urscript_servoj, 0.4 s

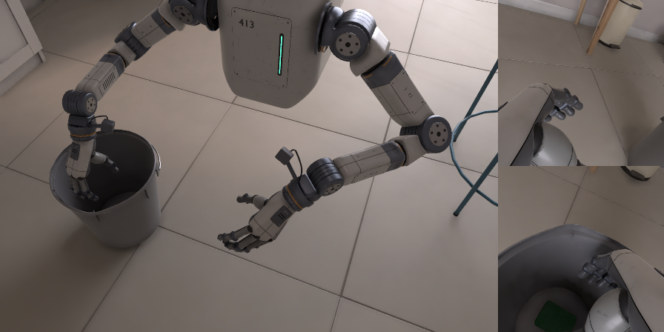R joints -13 51 7 105 54 -65 20, 375 -333 242, -17 24 -96, 97 -14 -20, 74, tips 15 2 124, 21 92 125, 4 92 125, -13 93 121, -27 92 108. L joints 8 51 -32 122 53 -37 65, 394 56 334, -5 -81 -58, -99 -3 13, 83, tips 15 3 124, 21 -96 125, 4 -96 125, -12 -97 122, -28 -97 106. Torso joints 17. Camera 796 273 1079, -58 -25 -78, -39 92 -1
servoj([-0.2199, 0.8930, 0.1208, 1.8296, 0.9501, -1.1287, 0.3487]) # right
rq_move(57) # right
set_thumb([0.015, 0.002, 0.124]) # right
set_index([0.021, 0.092, 0.125]) # right
set_middle([0.004, 0.092, 0.125]) # right
set_ring([-0.013, 0.093, 0.121]) # right
set_little([-0.027, 0.092, 0.108]) # right
servoj([0.1311, 0.8916, -0.5545, 2.1219, 0.9264, -0.6532, 1.1342]) # left
rq_move(33) # left
set_thumb([0.015, 0.003, 0.124]) # left
set_index([0.021, -0.096, 0.125]) # left
set_middle([0.004, -0.096, 0.125]) # left
set_ring([-0.012, -0.097, 0.122]) # left
set_little([-0.028, -0.097, 0.106]) # left
set_torso([0.017])

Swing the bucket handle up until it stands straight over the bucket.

servoj([-0.6103, 0.7548, 0.7183, 2.0222, 1.2837, -1.2304, 0.2682]) # right
set_middle([0.004, 0.091, 0.125]) # right
set_ring([-0.012, 0.094, 0.121]) # right
set_little([-0.028, 0.094, 0.108]) # right
servoj([0.1314, 0.8912, -0.5545, 2.1221, 0.9250, -0.6544, 1.1348]) # left
rq_move(34) # left
set_thumb([0.015, 0.002, 0.124]) # left
